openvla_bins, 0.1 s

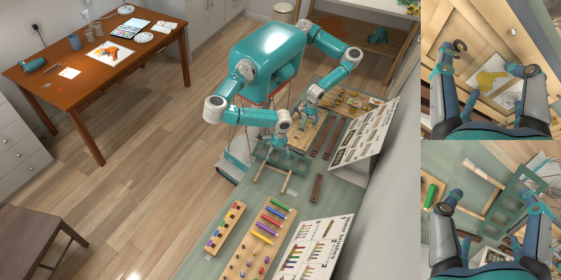R 311 53 1355, 3 64 76, 68 -57 45, 118, tips 0 -66 123, 67 0 123, 0 66 123, -66 0 123. L 563 -115 1658, 4 64 77, -83 -41 38, 64, tips 0 38 123, 79 0 120, 0 -40 122, -80 0 120. Base. Camera 1246, -4 -64 -77

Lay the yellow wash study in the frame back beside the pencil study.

128 128 128 128 128 128 239 128 128 128 128 128 128 128 128 128 128 128 128 128 128 128 128 128 128 125 128 132 128 134 128 125 128 124 128 122 128 125 128 128 128
